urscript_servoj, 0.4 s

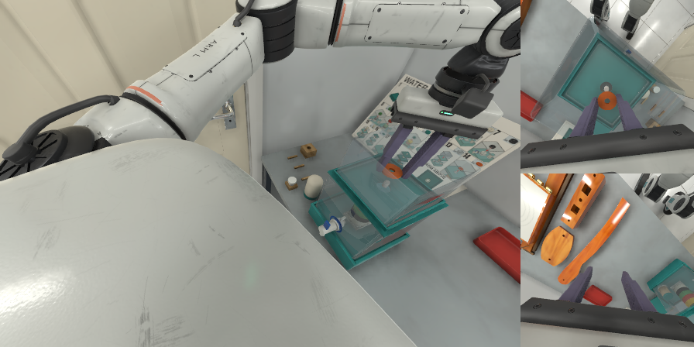R joints 111 64 -100 110 96 -85 29, 469 -298 258, 20 6 -98, -28 96 0, 67. L joints 106 23 -98 77 105 -92 84, 528 121 257, -1 0 -100, -52 85 1, 41. Torso joints 383. Base. Head 54 49. Camera 116 63 569, 38 53 -75, 81 -58 0
servoj([1.9361, 1.1252, -1.7424, 1.9201, 1.6715, -1.4774, 0.5094]) # right
rq_move(121) # right
servoj([1.8459, 0.4088, -1.7178, 1.3403, 1.8289, -1.6034, 1.4668]) # left
rq_move(173) # left
set_torso([0.383])
set_base([0.000, 0.000, 0.0000])
set_head([0.9491, 0.8537])

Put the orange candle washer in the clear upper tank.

servoj([1.8452, 0.4166, -1.7149, 1.3859, 1.8274, -1.5947, 1.5041]) # left
rq_move(193) # left
set_base([0.000, 0.000, -0.0004])
